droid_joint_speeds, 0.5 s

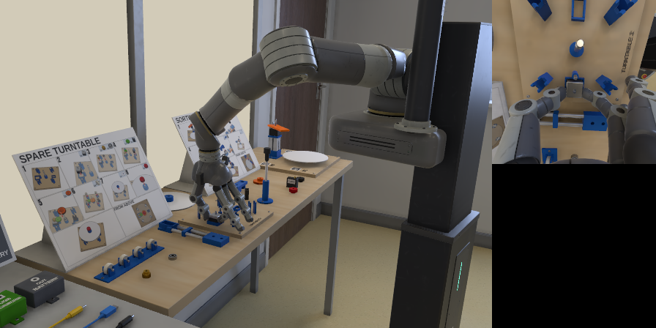R joints -84 81 -62 110 66 67 129, 464 242 841, 1 -12 -99, -98 -21 2, 24, tips 0 -25 175, 30 99 175, 0 23 177, -30 103 173. Torso joints 884. Base. Camera -430 1189 1356, 61 -75 -27, -77 -64 3

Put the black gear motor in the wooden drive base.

[0.00, 0.00, 0.00, 0.00, 0.00, 0.00, 0.00, 0.81, 0.000, -0.019, 0.004, 0.000, 0.004, -0.002, 0.000, 0.028, 0.008, 0.000, -0.001, 0.002, 0.000, 0.000, 0.000, 0.000]
